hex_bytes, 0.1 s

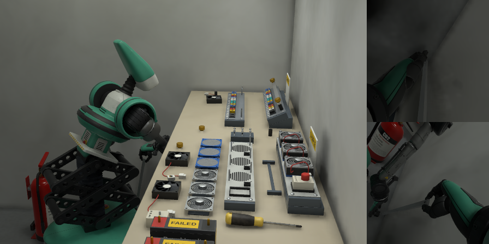R -247 1079 2571, -20 92 34, -90 -31 31, 4, tips 16 33 124, 16 60 125, 7 45 63, -10 43 56, -22 42 51. L -312 1389 2620, 42 32 85, 22 -94 25, 29, tips 55 -104 74, 27 -143 97, 4 -153 102, -17 -145 98, -40 -123 85. Base. Camera 1509, 0 31 95, 100 1 0

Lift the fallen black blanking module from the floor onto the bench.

8067F6821800800800FFF8008008008008008008008008008008008008008008008047DE80C800800800B25800800800800800800800800800800800800800800800800800800
